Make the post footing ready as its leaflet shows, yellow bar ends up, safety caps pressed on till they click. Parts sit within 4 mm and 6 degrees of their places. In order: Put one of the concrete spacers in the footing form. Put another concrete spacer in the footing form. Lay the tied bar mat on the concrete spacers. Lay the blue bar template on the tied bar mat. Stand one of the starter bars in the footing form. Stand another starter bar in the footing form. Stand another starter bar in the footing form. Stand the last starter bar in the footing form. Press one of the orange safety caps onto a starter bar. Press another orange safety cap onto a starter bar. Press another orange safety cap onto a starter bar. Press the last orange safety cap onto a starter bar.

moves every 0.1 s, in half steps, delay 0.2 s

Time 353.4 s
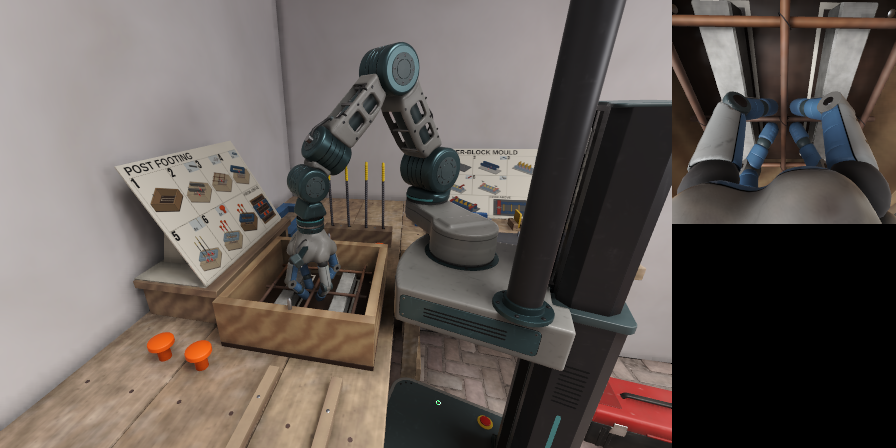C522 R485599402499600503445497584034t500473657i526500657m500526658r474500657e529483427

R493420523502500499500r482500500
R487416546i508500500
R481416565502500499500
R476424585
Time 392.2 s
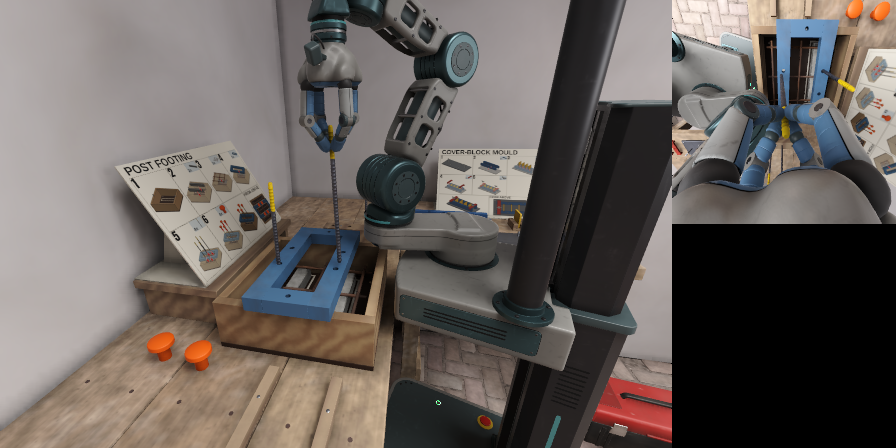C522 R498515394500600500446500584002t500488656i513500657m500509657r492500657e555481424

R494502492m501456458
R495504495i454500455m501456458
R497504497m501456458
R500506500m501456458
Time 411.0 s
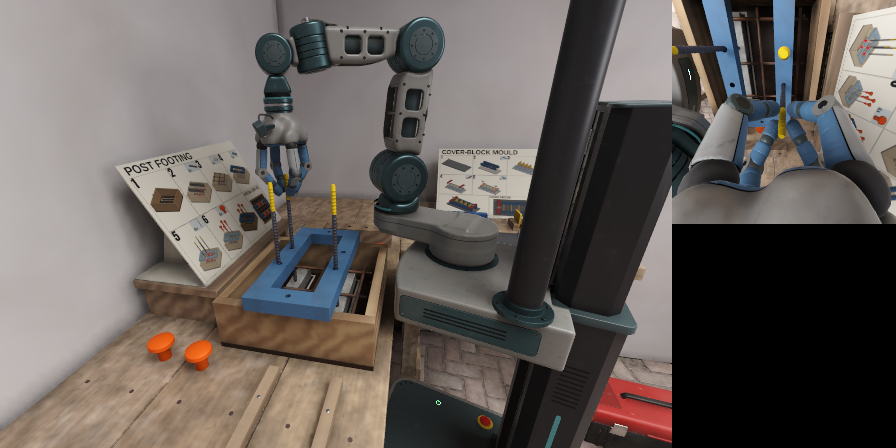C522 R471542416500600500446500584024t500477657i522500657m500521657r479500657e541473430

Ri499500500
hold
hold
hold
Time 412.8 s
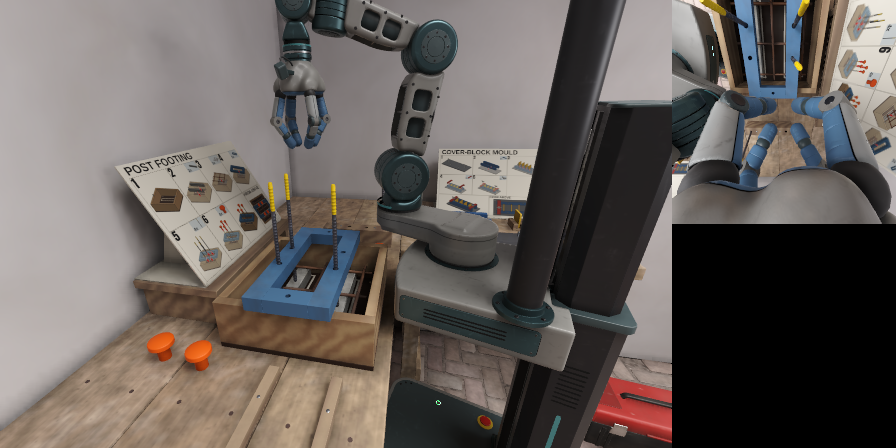C522 R484516433499600500446500584034t500473657i527500658m500527658r473500658e554475435

R571496585
R571500585
R572504583
R572506583
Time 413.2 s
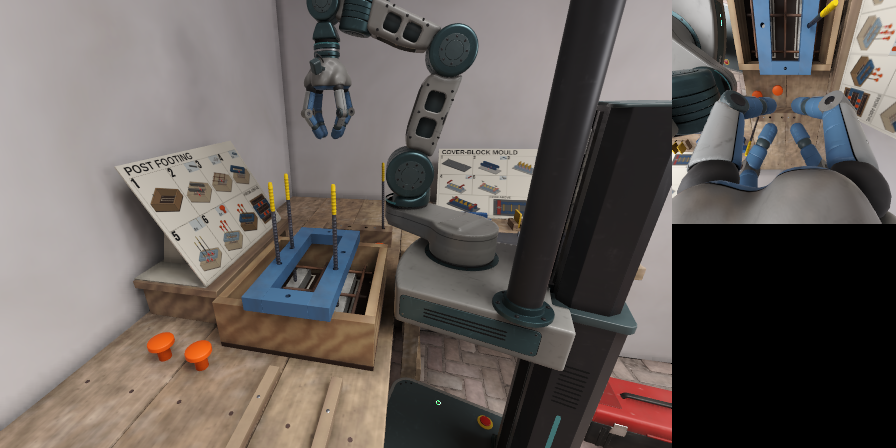C522 R499514450499600499446500584034t500473657i527500658m500527658r473500658e566476435

R571512585
R572516583
R570522582e529498500
R569528580
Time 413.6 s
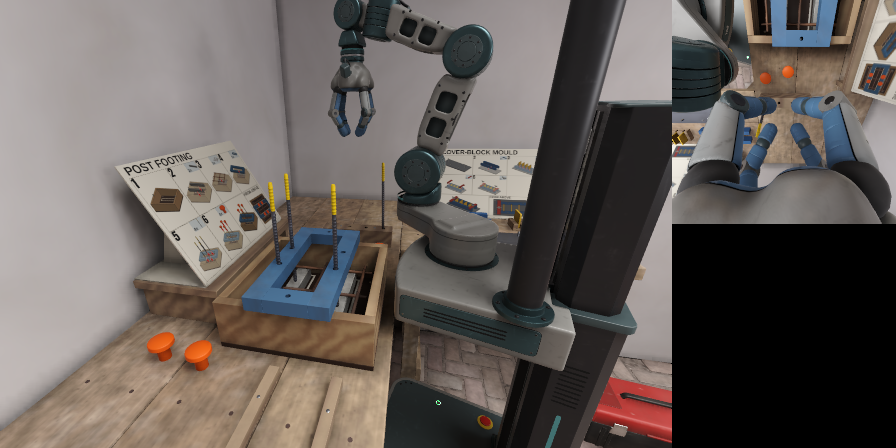C522 R516517469500600499446500584034t500473657i527500658m500527658r473500658e574476434

R568540576
R561546570
R547554553
R535556539
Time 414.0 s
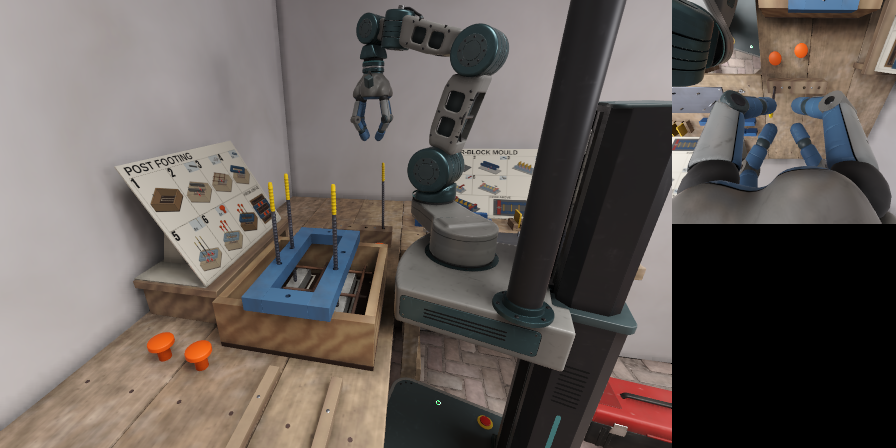C522 R530524485500600499446500584034t500473657i527500658m500527658r473500658e578476434

R521552523
R511542512
R503524503
hold
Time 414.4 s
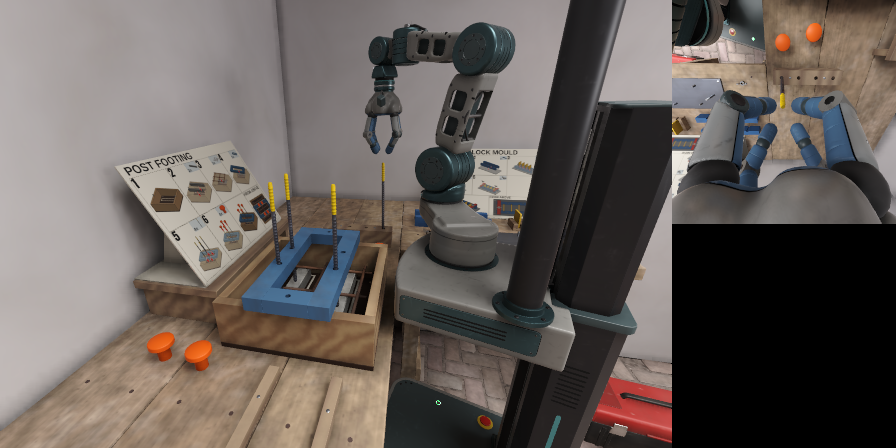C522 R535535491500600500446500584034t500473657i527500658m500527658r473500658e579475434

R498500499
hold
hold
hold
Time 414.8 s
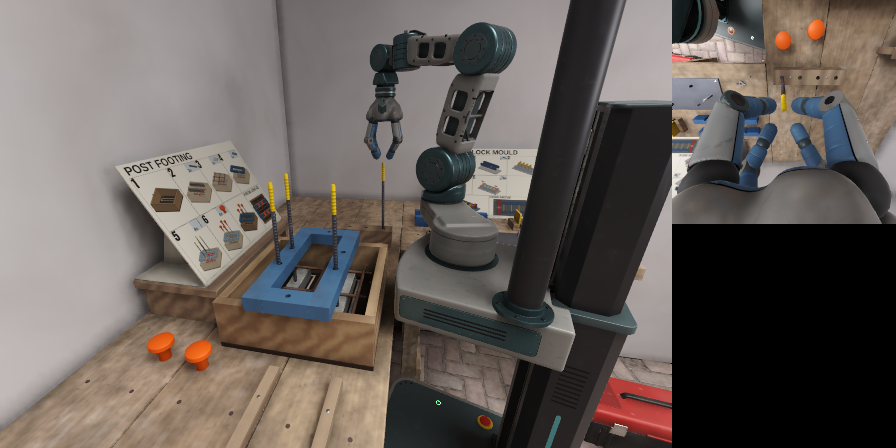C522 R535536491500600500446500584034t500473657i527500658m500527658r473500658e579475434

R500522500t500505500i494500500m500495500r505500500
R502544501
R506556502t500505500i494500500m500494500r505500500
R508554502t500505500i494500500m500494500r505500500
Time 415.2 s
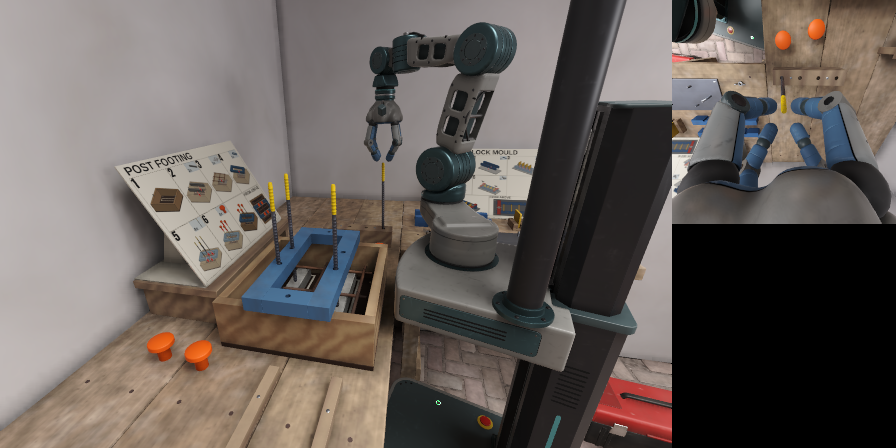C522 R535540491500600500446500584028t500477658i523500658m500524658r476500658e579475434

R507546504t500505500i494500500m500494500r505500500
R505536504t500505500i494500500m500494500r505500500
R504520501t500505500i494500500m500494500r505500500
Rt500505500i494500500m500494500r505500500
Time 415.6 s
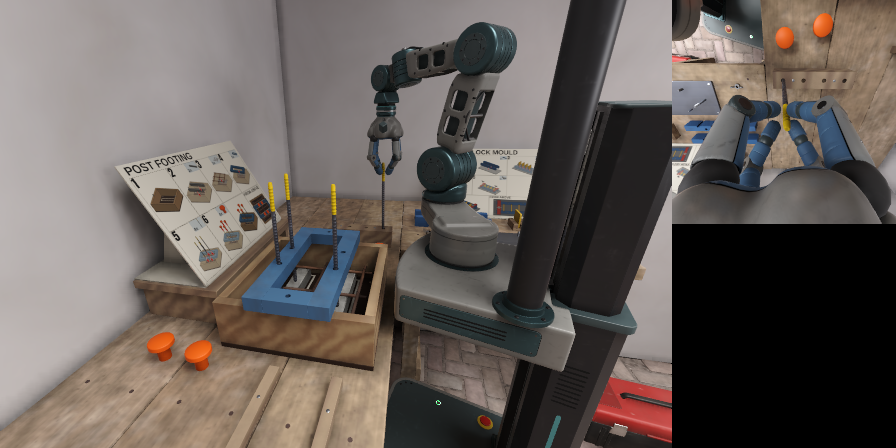C522 R537550492500600500446500584015t500482658i517500658m500517658r481500658e579475435

Rt500505500i494500500m500494500r506500500
Rt500505500i494500500m500494500r506500500
Rt500506496i490500494m500490494r510500495
Rt500519487i471500479m500471479r528500480
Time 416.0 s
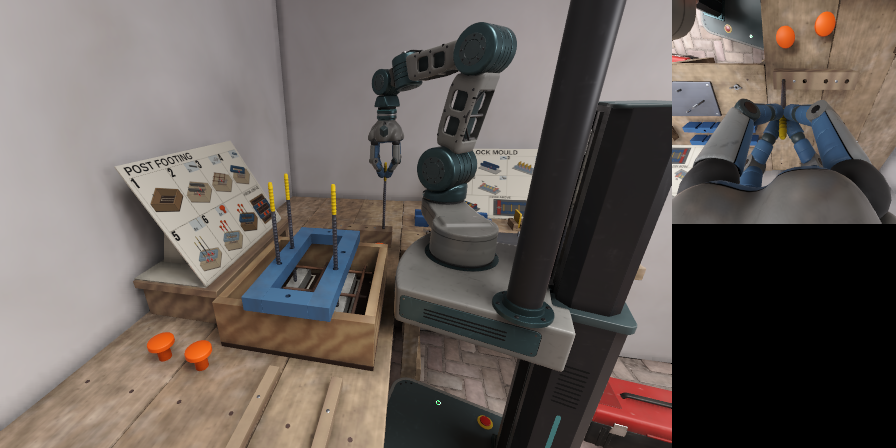C522 R537551492500600500446500584006t500487659i512500659m500512659r486500659e580475434

Rt500530477i457500461m500457461r543500462
Rt500532475i455500456m500455456r546500457
Rt500531476i456500457m500456457
Ri457500458m500456458
hold
